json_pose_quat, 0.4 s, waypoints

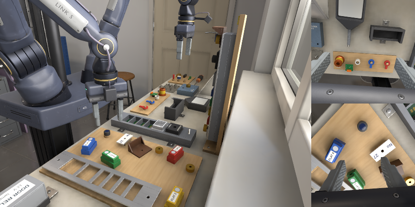R 363 -166 854, 0 0 -100, 59 81 0, 59. L 461 244 1003, 0 0 -100, 0 -100 0, 110. Base. Camera 721 -601 1149, -38 83 -40, 90 43 3
{"right": {"position": [0.363, -0.166, 0.854], "rotation": [0.002, -0.311, -0.951, -0.002], "gripper": 0.059}, "left": {"position": [0.461, 0.244, 1.003], "rotation": [0.000, 1.000, 0.000, -0.001], "gripper": 0.110}, "base": [0.000, 0.000, 0.000]}

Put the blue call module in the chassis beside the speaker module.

{"right": {"position": [0.331, -0.208, 0.849], "rotation": [-0.001, 0.041, -0.999, 0.002]}, "left": {"position": [0.461, 0.245, 1.003], "rotation": [-0.001, 1.000, 0.000, -0.001]}}
